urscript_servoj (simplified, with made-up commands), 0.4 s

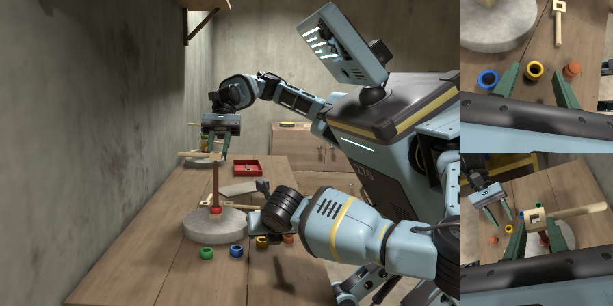R joints -26 141 66 100 134 -36 151, 571 -51 1010, 24 73 -64, 95 -31 0, 32. L joints 101 54 -76 111 -67 54 -51, 475 110 827, -5 -77 -64, -100 6 1, 53. Torso joints 310. Base. Camera 705 884 1225, -17 -96 -23, -98 18 0
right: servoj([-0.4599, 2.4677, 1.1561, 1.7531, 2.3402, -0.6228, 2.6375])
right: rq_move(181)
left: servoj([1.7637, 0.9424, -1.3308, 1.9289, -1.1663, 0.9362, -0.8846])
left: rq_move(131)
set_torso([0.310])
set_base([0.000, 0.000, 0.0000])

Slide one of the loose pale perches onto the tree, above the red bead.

right: servoj([-0.5383, 2.4675, 1.0979, 1.7910, 2.2890, -0.5107, 2.6071])
right: rq_move(201)
left: servoj([1.7418, 0.9185, -1.3457, 1.9233, -1.1985, 0.9079, -0.8788])
